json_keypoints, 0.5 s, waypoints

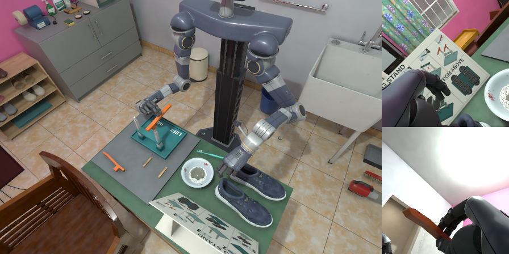R 456 -117 260, 29 96 -2, 11 -1 99, 5, tips 15 37 124, 24 57 125, 7 57 125, -10 43 56, -22 42 51. L 522 290 202, 24 -9 -97, -91 33 -26, 48, tips 15 -15 124, 24 -78 125, 6 -78 125, -10 -40 66, -21 -39 60. Base. Camera 908 411 1039, -48 -36 -80, -55 84 -5
{"right": {"points": [420.7, -231.9, 262.6, 454.2, -116.9, 247.6, 457.0, -117.3, 272.9], "thumb": [15.0, 36.6, 124.0], "index": [23.8, 56.8, 125.3], "middle": [6.5, 57.2, 125.2], "ring": [-10.2, 43.5, 55.6], "little": [-22.0, 42.1, 50.8]}, "left": {"points": [492.9, 300.1, 318.4, 490.9, 301.0, 193.6, 552.9, 278.3, 211.1], "thumb": [14.6, -15.0, 124.5], "index": [23.7, -78.3, 125.5], "middle": [6.0, -78.2, 125.0], "ring": [-9.8, -40.0, 66.0], "little": [-21.0, -39.4, 59.7]}, "base": [0.0, 0.0, 0.000]}

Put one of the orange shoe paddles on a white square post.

{"right": {"points": [418.3, -231.7, 257.4, 452.8, -116.9, 246.1, 455.1, -117.4, 265.9], "thumb": [16.0, 47.8, 120.2], "index": [22.2, 50.5, 122.6], "middle": [6.2, 51.9, 123.1], "ring": [-10.4, 43.7, 55.4], "little": [-21.4, 41.3, 51.0]}, "left": {"points": [492.4, 300.4, 318.5, 490.4, 301.2, 193.8, 552.3, 278.5, 211.3], "thumb": [14.5, -15.9, 124.2], "index": [23.8, -78.5, 125.0], "ring": [-9.8, -40.1, 66.1], "little": [-21.5, -39.3, 59.1]}}
